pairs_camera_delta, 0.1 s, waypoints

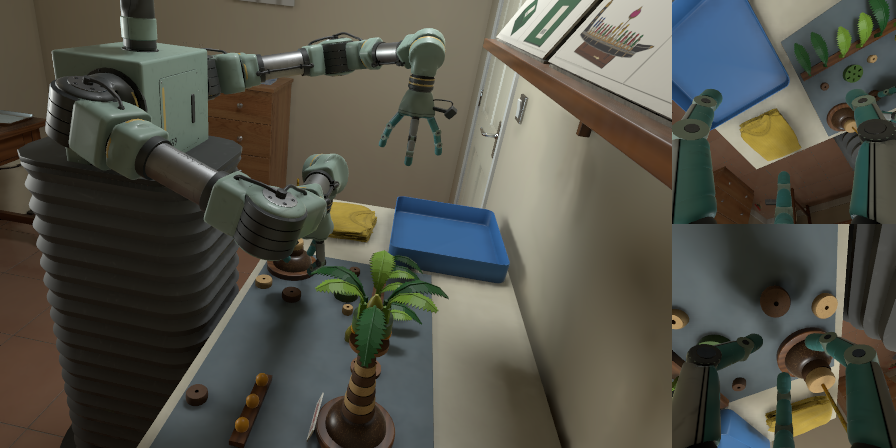R -76 81 1098, -23 77 59, -53 -61 59, 56, tips 0 -36 146, 31 18 146, -31 18 146. L 184 -183 1182, -10 90 43, -18 41 -89, 142, tips 0 82 147, 71 -41 147, -71 -41 147. Base. Camera 648, 10 -90 -43

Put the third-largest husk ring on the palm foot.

R: position x=-9 y=+23 z=-18 rotation rx=-6.4 ry=+1.3 rz=-4.1 grip=+1 thumb thumb_x=+0 thumb_y=-2 thumb_z=+0 index index_x=+1 index_y=+1 index_z=+1 middle middle_x=-1 middle_y=+1 middle_z=+1 | L: position x=+0 y=+0 z=+1 rotation rx=+0.0 ry=+0.0 rz=-0.1 | base forward=+0 left=+0 turn_left=+0.0
